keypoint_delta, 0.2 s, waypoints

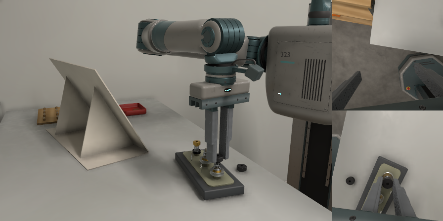R 113 275 636, 0 100 0, -86 0 -51, 24. L 403 164 466, 0 100 0, -62 0 78, 128. Base. Camera 361, 0 26 97, 100 1 0

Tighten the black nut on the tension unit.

R501500501481500476518500526 L500500500 B500500500
